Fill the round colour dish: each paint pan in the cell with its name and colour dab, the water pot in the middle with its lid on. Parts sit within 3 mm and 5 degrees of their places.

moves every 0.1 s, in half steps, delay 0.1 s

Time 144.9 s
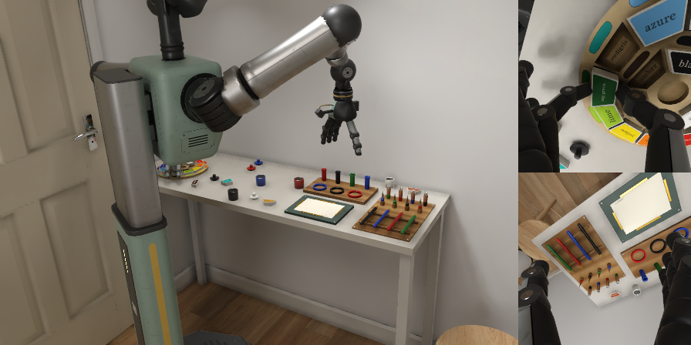C522 R554632621500600500452500588126t500425645i523574647m500574647r477574647e541534552 L398693739500600492508508599025t500521645i523418643m500479647r477414642e345581712

L499502496
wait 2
Lt500496499m500507498r500496497
Lt500499500m500502500r500499499
L500502497t500501500m500499500r500499500
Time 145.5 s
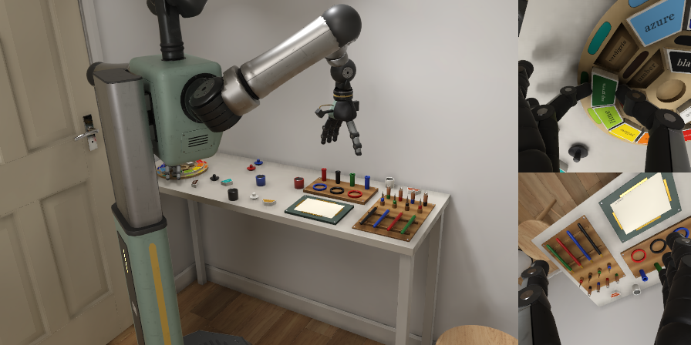C522 R554632621500600500452500588126t500425645i523574647m500574647r477574647e541534552 L398693739500600496508504600025t500521645i523418643m500479647r477414642e343582710

hold
L500502497500500500500t500502500m500500499
Lt500502500m500500499
Lt500505501i500497499m500498500r500498499
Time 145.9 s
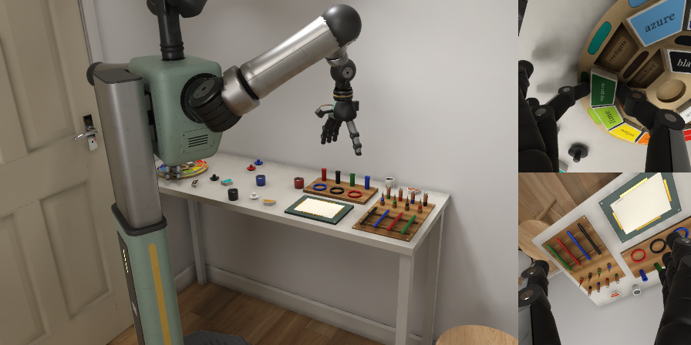C522 R554632621500600500452500588126t500425645i523574647m500574647r477574647e541534552 L398693739500600497508503600027t500521644i523418643m500477647r477414642e343582710

Lt500509501i500491495m500495500r500493496
Lt500511501i500488493m500495500r500490493
L499500499t500512501i500488492m500497500r500490492
Lt500510501i500490493r500494495
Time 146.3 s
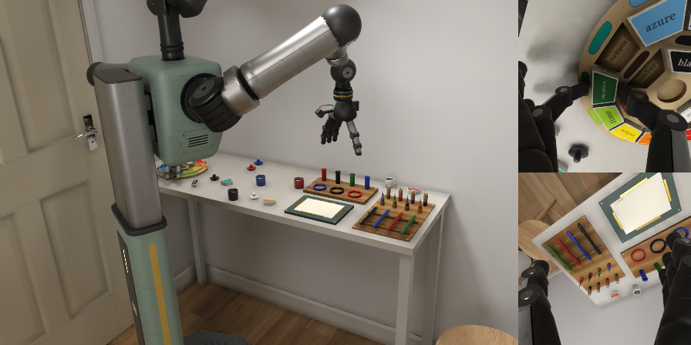C522 R554632621500600500452500588126t500425645i523574647m500574647r477574647e541534552 L398693739500600497508503600036t500526644i523409638m500472647r477407637e343582710

Lt500508501i500492494r500496497
Li500494495
Li500496496r500495496
L499502499i500497498r500496496
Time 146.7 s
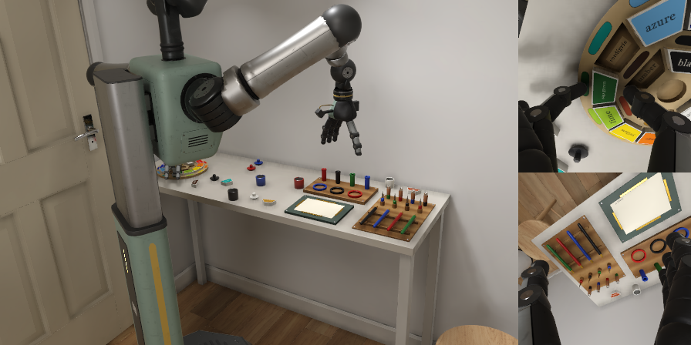C522 R554632621500600500452500588126t500425645i523574647m500574647r477574647e541534552 L398693739500600497508503600042t500531644i523400631m500472647r477403634e343582710

Lr500496496
L499498499t500503501r500496496
L499486499r500493494
L503472497t500501501
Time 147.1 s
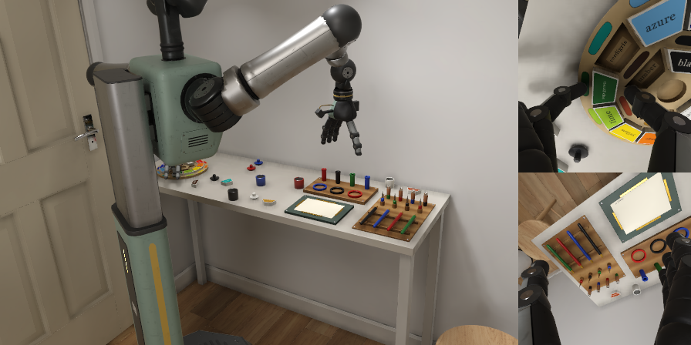C522 R554632621500600500452500588126t500425645i523574647m500574647r477574647e541534552 L398693739500600497508503600044t500533645i523397629m500472647r477403634e343581710

L516464488500494500500t500497500r500496496
L538464476500484500500t500496500e505508506
L567472463500476500500e527502530
L593482453500470500500t500497500r500499499e554490556
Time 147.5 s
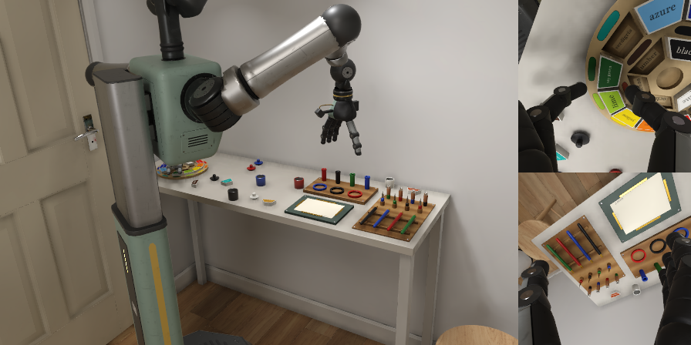C522 R554632621500600500452500588126t500425645i523574647m500574647r477574647e541534552 L404686736501600497499503600042t500532645i523398629m500472647r477398630e344581712

L606494444500466500500
L612498441499466499500
L609500441499466499500
L607504443499464499500
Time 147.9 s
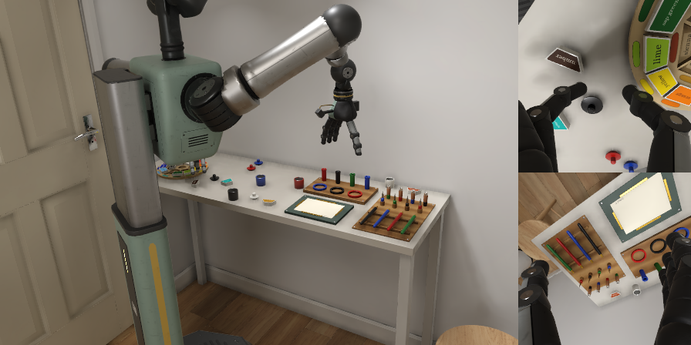C522 R555633621500600500452500588126t500425645i523574647m500574647r477574647e541534552 L426685725501600497476503597040t500530645i523398629m500472647r477397629e362580727

L602512442497464500500
L596520448499466499500
L568518462500474500500
L542512475500482500500
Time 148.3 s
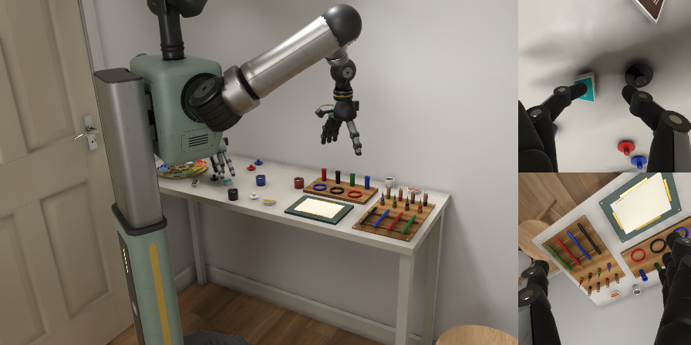C522 R555632621500600500452500588126t500425645i523574647m500574647r477574647e541534552 L448688714502600497452503588040t500529645i523398629m500472647r477397629e387580738

L518504487
L503500494
hold
hold
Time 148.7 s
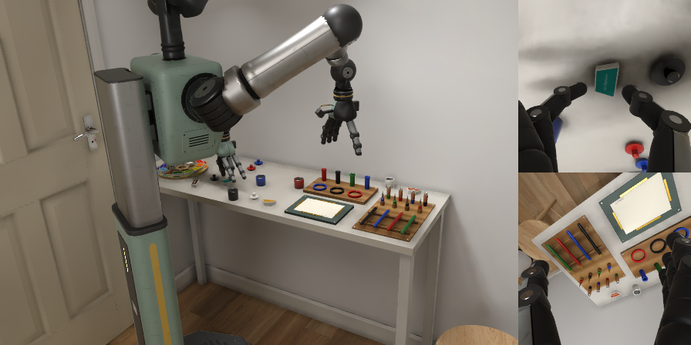C522 R554632621500600500452500588126t500425645i523574647m500574647r477574647e541533552 L451689712502600497447503585040t500529645i523398629m500472647r477397629e391581738

hold
hold
L500516500t500495500m500504500
L500532500t500494500m500505500
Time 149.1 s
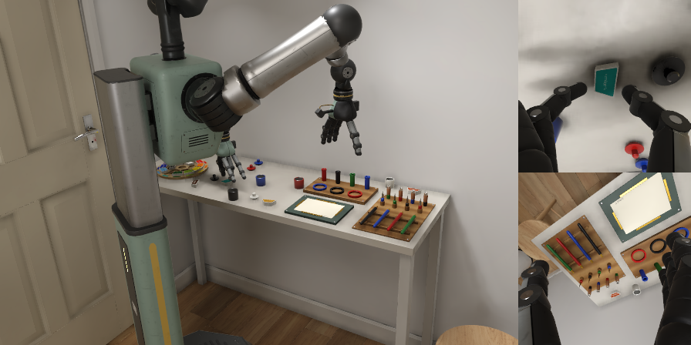C522 R554632621500600500452500588126t500425645i523574647m500574647r477574647e541534552 L452690712502600497448503585040t500529645i523398629m500472647r477397629e391581739

L499528499t500494500m500505500
L499514499499500499500t500494500m500505500
L500504497t500494500m500505500
Lt500494500m500505500
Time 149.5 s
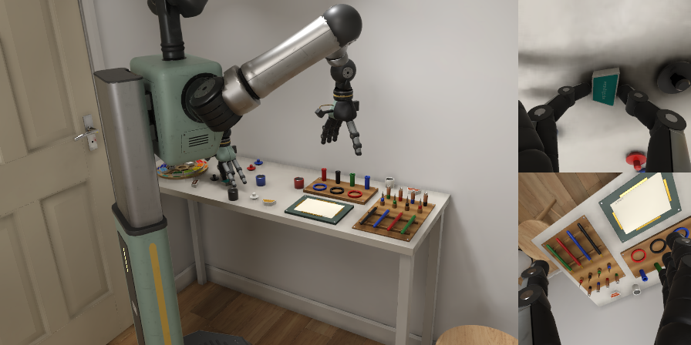C522 R554632621500600500452500588126t500425645i523574647m500574647r477574647e541534552 L452695712502600497448504585028t500523645i523398629m500478647r477397629e392582739

Lt500497499m500503499
L499496499t500495498i500502502m500508497r500504503
L499484499t500494497i500506505m500509496r500506505
L496470498500496500500t500493498i500508506m500510497r500506505
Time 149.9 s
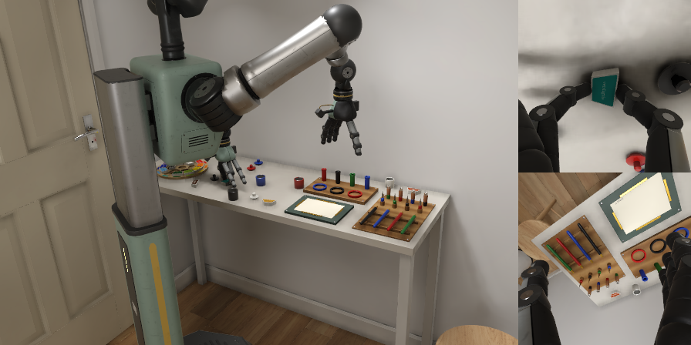C522 R554632621500600500452500588126t500425645i523574647m500574647r477574647e541534552 L452694712502600497448504585025t500521645i523399631m500479646r477400631e392582739

L481456506500482500500i500507506r500506505
L461448517501462501500i500506505r500506505
L432456529501438501500i500507505r500507505
L408472541500420500500i500504503r500507504
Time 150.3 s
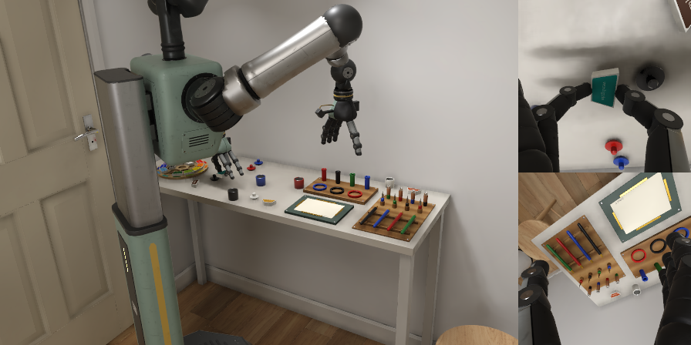C522 R554632621500600500452500588126t500425645i523574647m500574647r477574647e541534552 L443685716503600498426504567025t500521645i523408638m500479646r477407637e377580734

L396488546500414500500i500501501r500507504e377506436
L392496547499412501500r500507504e386508431
L393498549500410500500e399506425
L393498549501412501500r500505503e413502425
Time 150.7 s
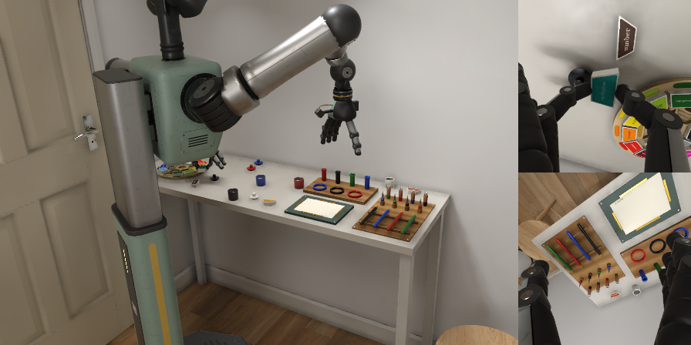C522 R554632621500600500452500588126t500425645i523574647m500574647r477574647e541534552 L421683727504600499400504507025t500521645i523409639m500479646r477415641e351581719

L393500549501412501500e428506427
L394506548499414501500e444508435
L400516545500414500500e459508446
L408522541501416501500e469506458
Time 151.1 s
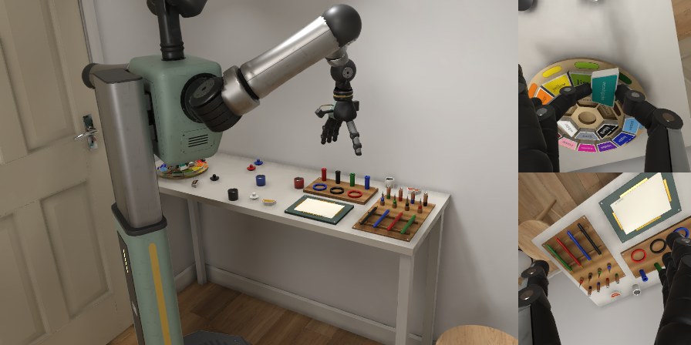C522 R554632621500600500452500588126t500425645i523574647m500574647r477574647e541534552 L398685737503600501418503443025t500521645i523409638m500479646r477418643e338582704

L429520529501434501500e484508474
L458514516500458500500
L480506508500478500500
hold
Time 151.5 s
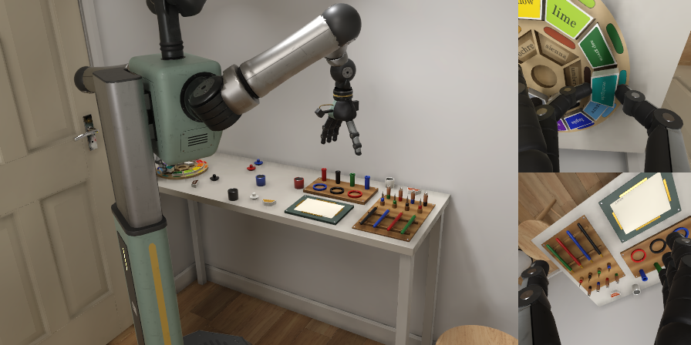C522 R554632621500600500452500588126t500425645i523574647m500574647r477574647e541533552 L387689742502600502443502418025t500521645i523409638m500479646r477418643e335583699

hold
L500498497
L500500497
L501508499493500507500
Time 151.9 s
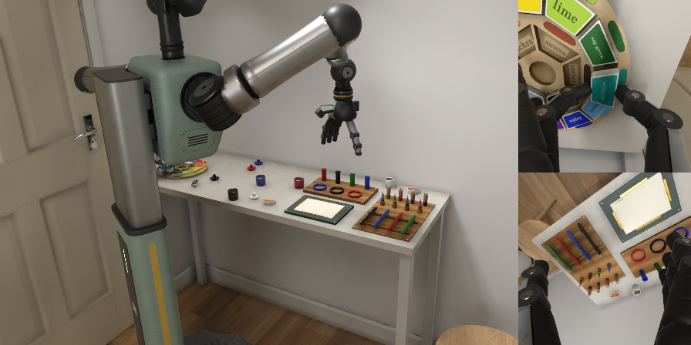C522 R554632621500600500452500588126t500425645i523574647m500574647r477574647e541533552 L387689742502600502443503418025t500521645i523409638m500479646r477418643e335583699

L501514499487500512500
L503514500490502509500
L500510497
L499504499503500497500
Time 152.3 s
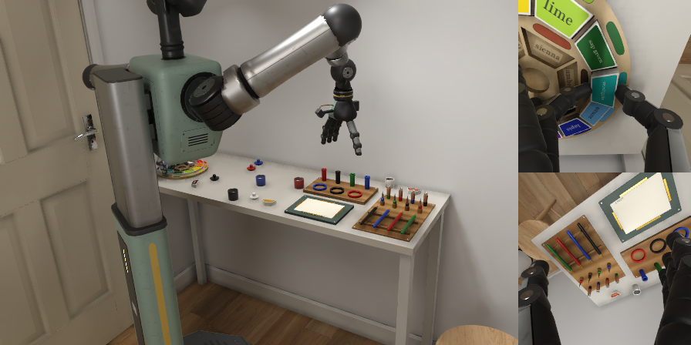C522 R555633621500600500452500588126t500425645i523574647m500574647r477574647e541533552 L388692743495600495443493418025t500521645i523409638m500479646r477418643e340583707

L499500499507500493500
L499500496512500492500
L497502494513500491500
L497500497509500495500
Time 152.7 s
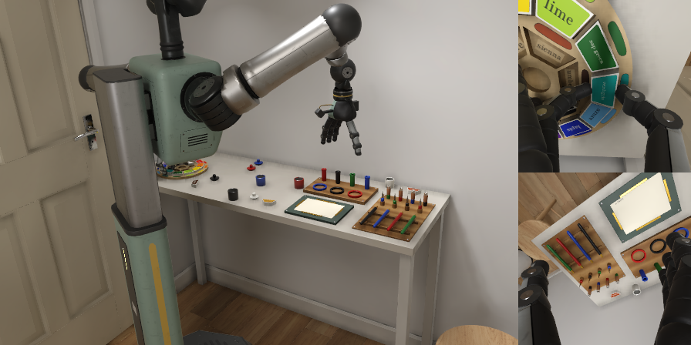C522 R554632621500600500452500588126t500425645i523574647m500574647r477574647e541533552 L388693742501600502443502418024t500520645i523409638m500479647r477418643e336583701

L499500499
hold
hold
L499498499
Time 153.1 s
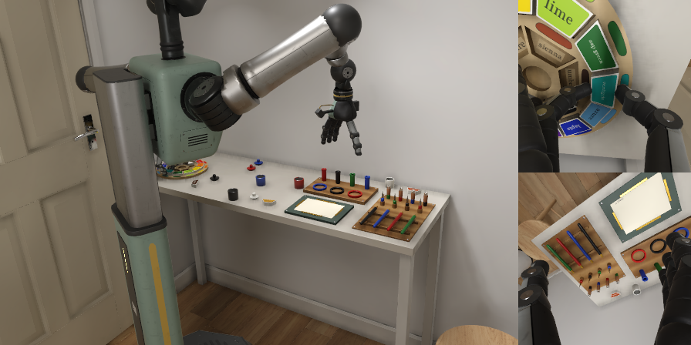C522 R554632621500600500452500588126t500425645i523574647m500574647r477574647e541533552 L387693742501600503443503418025t500520645i523409638m500478647r477418643e336583701

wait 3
Lt500495498m500508498
L500500497t500498499m500503499
L500502497t500501500m500499500
hold
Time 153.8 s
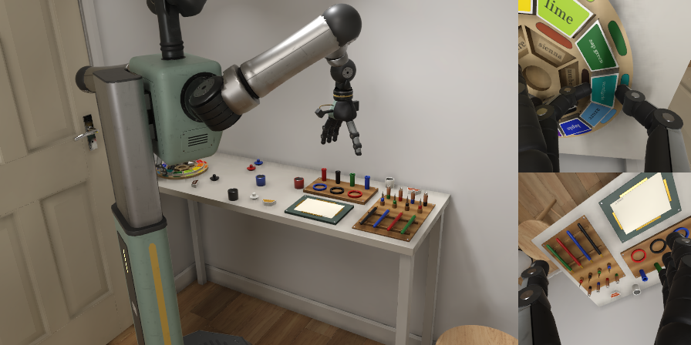C522 R554632621500600500452500588126t500425645i523574647m500574647r477574647e541533552 L387693742501600503443504418025t500520645i523409638m500478647r477418643e336583701

hold
Lt500502501m500499500
Lt500504501m500498500
Lt500510500i500497498m500494499r500495497
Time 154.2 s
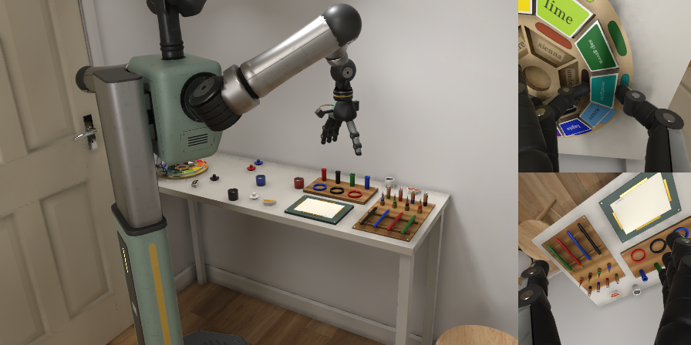C522 R554632621500600500452500588126t500425645i523574647m500574647r477574647e541533552 L387693742501600503443503418027t500521645i523409638m500476647r477418643e336583701

Lt500511500i500493495m500496499r500488493
Lt500512500i500491493m500498500r500487492
Lt500510500i500492494m500501500r500487491
Li500496496r500490492
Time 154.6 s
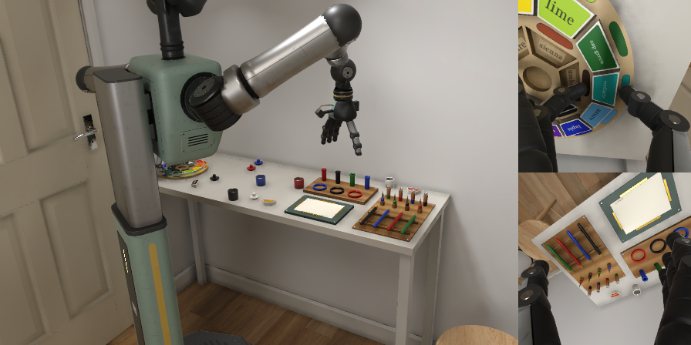C522 R554632621500600500452500588126t500425645i523574647m500574647r477574647e541533552 L388693743501600503443504418039t500528644i523403634m500472646r477407637e336583701

L497502497t500506501i500496496m500501500
Lt500498500r500495496
L500496497t500501500
L500486497t500497500i500496497m500505499r500500501
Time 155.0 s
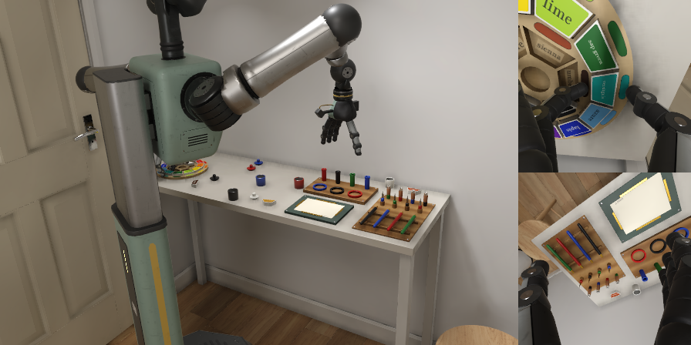C522 R554632621500600500452500588126t500425645i523574647m500574647r477574647e541533552 L387693742501600503443504418043t500533645i523402633m500473646r477398630e336583701

L500472497t500495499i500499500m500509498r500506505
L509468486500512500500i500503502
L522472474500530500500t500500501i500499499m500496501r500500499
L543480455500550500500t500499501i500495496r500494494e505492509
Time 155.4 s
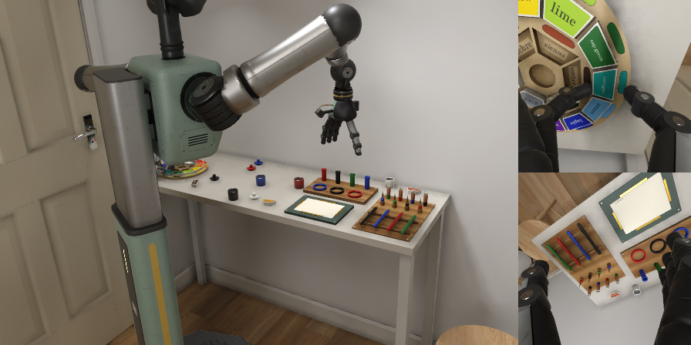C522 R554632621500600500452500588126t500425645i523574647m500574647r477574647e541533552 L389688741502600503437504422031t500529644i523404635m500480645r477405636e335581700

L565488438500566500500i500496496r500495496e515496522
L575496428500572500500i500496497e524498535
L577500424500574500500i500497497m500499500e532502544
L574506427500574500500r500496496
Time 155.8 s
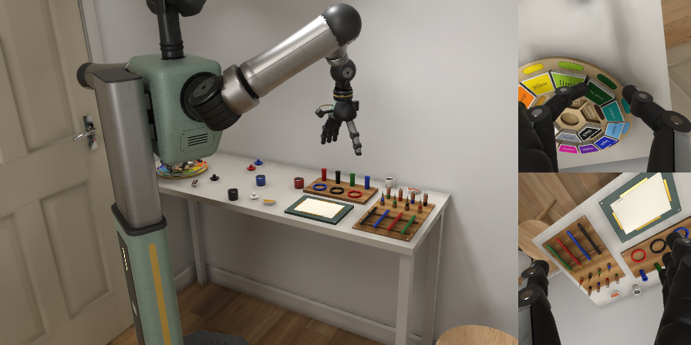C522 R554632621500600500452500588126t500425645i523574647m500574647r477574647e541533552 L403686727503600502408504461038t500529645i523400631m500473646r477402633e339580706

L571514430500572500500
L553514446500558500500r500496496
L534510463499542499500r500498498
L518504481499522499500
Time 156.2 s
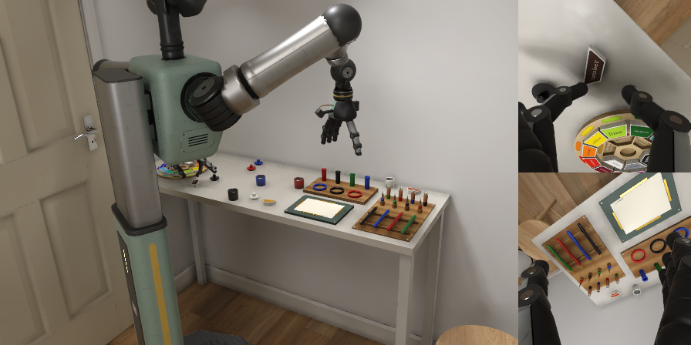C522 R555632621500600500452500588126t500425645i523574647m500574647r477574647e541533552 L417689715503600500400503509038t500529645i523398629m500473646r477402633e350580718

hold
Lr500498498
L499498499500500500500
Lt500499500m500501500r500494495
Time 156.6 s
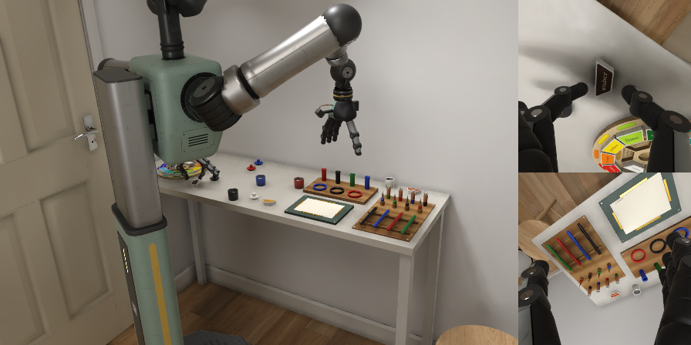C522 R554632621500600500452500588126t500425645i523574647m500574647r477574647e541533552 L418690713504600500401504515038t500529645i523397629m500473646r477404635e351580718

L500512497t500495500m500504500r500493494e514494512
L502528496m500505500e532490523
L500528497t500495500m500505500e532490523
L501516499t500495500m500505500
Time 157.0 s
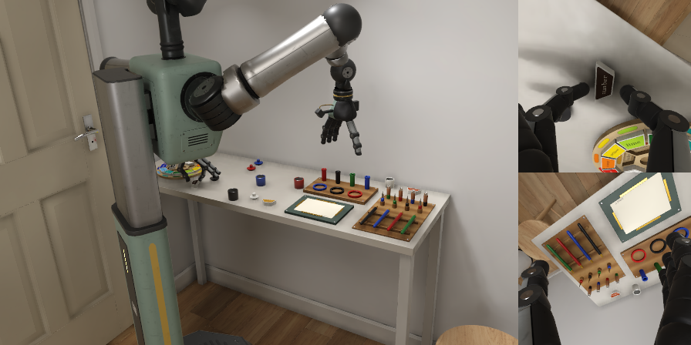C522 R554632621500600500452500588126t500425645i523574647m500574647r477574647e541533552 L418694713503600499401504515031t500525645i523397629m500477646r477400631e355578722

L500506497t500495500m500505500
Lt500495500m500505500
Lt500495500m500505500e508494506
L499498499t500495500m500505500
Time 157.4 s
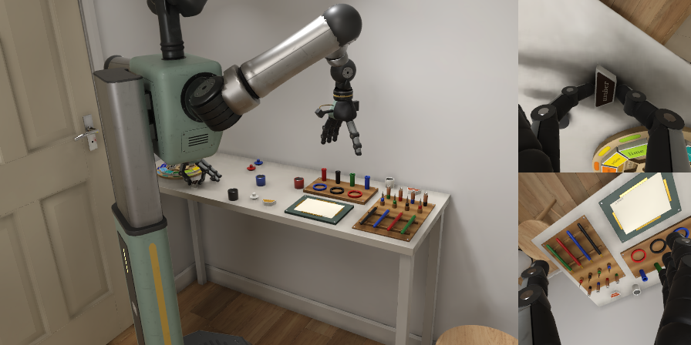C522 R554632621500600500452500588126t500425645i523574647m500574647r477574647e541533552 L418695713504600500401504515021t500520645i523397629m500482647r477399631e356577723

Lt500498499i500501501m500504499
Lt500495498i500505504m500509497r500501501
L499486499i500506505r500504504
L499472499500502500500t500493498i500506505m500510497r500506505
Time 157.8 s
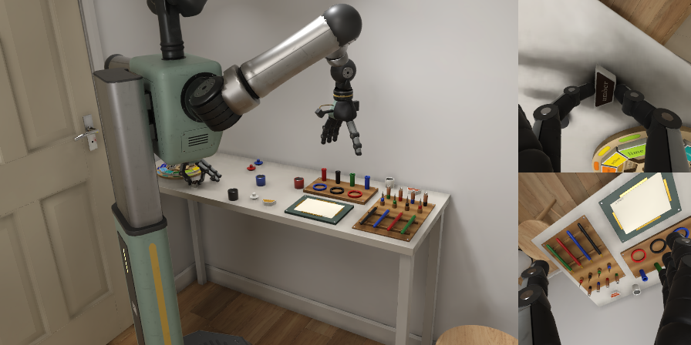C522 R554632621500600500452500588126t500425645i523574647m500574647r477574647e541533552 L418695713504600499401504515019t500519645i523400631m500483647r477400632e356577723

L493456507500520500500i500506505r500506505
L483442520501542501500i500506505m500509497r500505504
L470442541501568501500i500507505e458488463
L461454558500590500500i500507504e462492464
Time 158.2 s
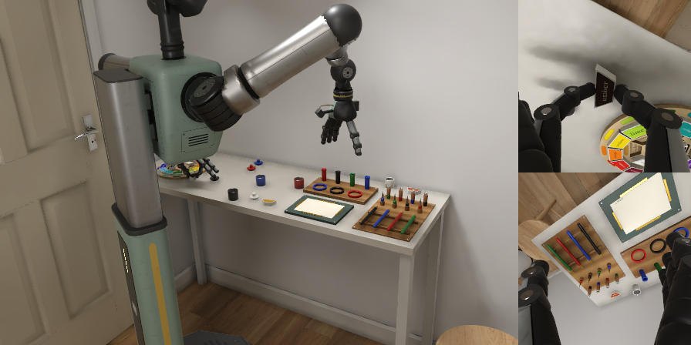C522 R554632621500600500452500588126t500425645i523574647m500574647r477574647e541533552 L416685717503600499407504536019t500519645i523407637m500483647r477407637e348574716

L454468569500602500500e472488472
L453478573501606501500i500505503r500501501e495476491
L454490572501606501500i500506503
L454500572501606501500
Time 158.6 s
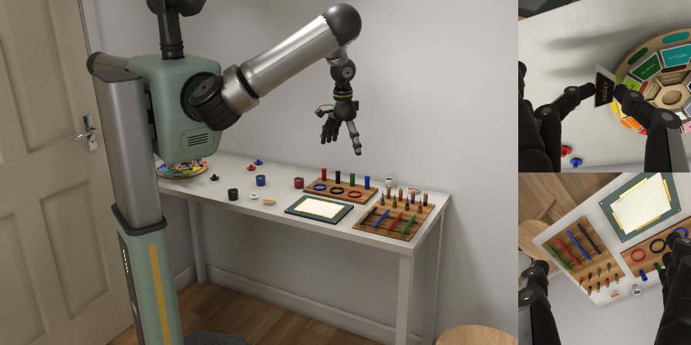C522 R554632621500600500452500588126t500425645i523574647m500574647r477574647e541533552 L406679732502600496457504590019t500519645i523414641m500483647r477408638e345570712

L454516572501606501500
L456538570501608501500e522500524
L462546556501596501500e527506527
L476534539503570500500e520506519
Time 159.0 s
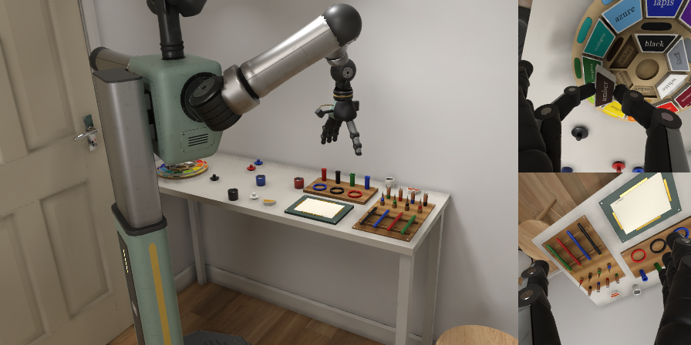C522 R554632621500600500452500588126t500425645i523574647m500574647r477574647e541533552 L397685747498600496533505594019t500519645i523418643m500483647r477409638e349569716

L485520519501542501500
L496504504501518499500
hold
hold
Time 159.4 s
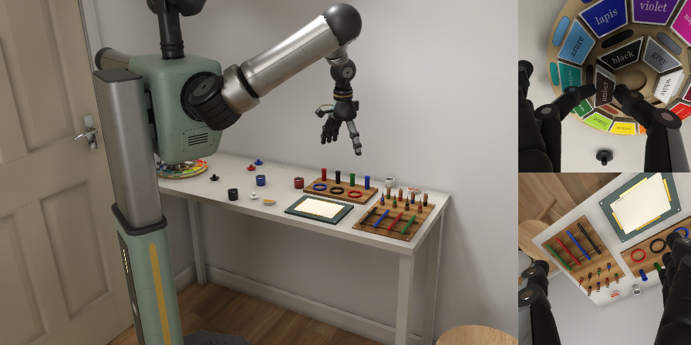C522 R554632621500600500452500588126t500425645i523574647m500574647r477574647e541533552 L394689751498600496557504582019t500519645i523418643m500483647r477409639e350569718

L499498499
L500504500494498505500
L499514501482498513500
L500518500480500513500
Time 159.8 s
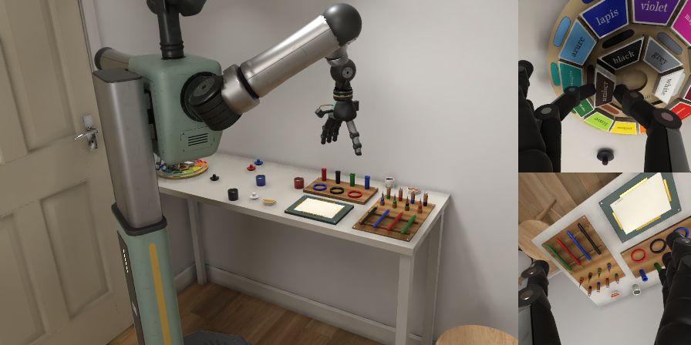C522 R554632621500600500452500588126t500425645i523574647m500574647r477574647e541533552 L394690751495600493557509582019t500519645i523418643m500483647r477409638e354571721

L500514497
L497506497
L497500497506500497500
L497500497512500495500
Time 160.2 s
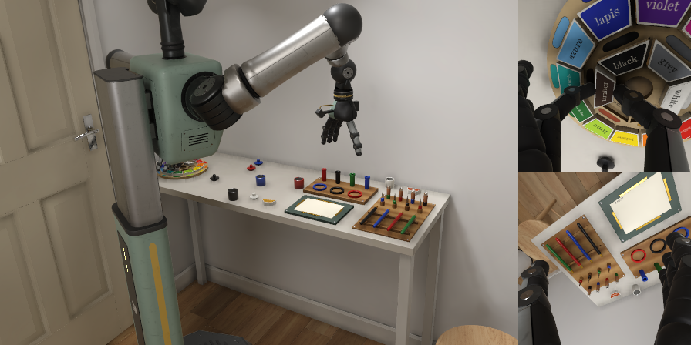C522 R554632621500600500452500588126t500425645i523574647m500574647r477574647e541533552 L394692752491599486556517581018t500519645i523418643m500483647r477409638e357572724

L497502497515500492500
L499502496512500492500
hold
hold
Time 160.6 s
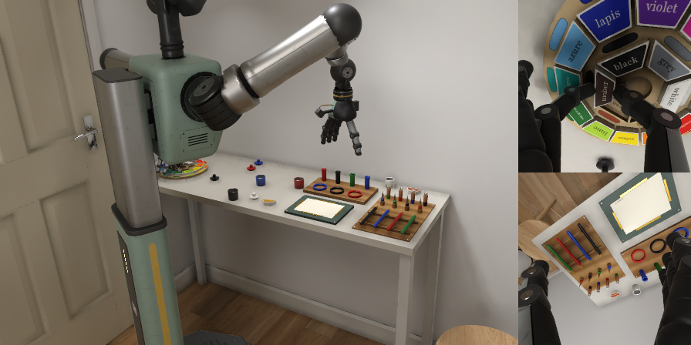C522 R554632621500600500452500588126t500425645i523574647m500574647r477574647e541533552 L394693751496600495557507582018t500518645i523418643m500483647r477409638e353571720

L500500497t500496499m500508498
L500502497t500499500m500503499
Lt500501500m500500499
Lm500500499
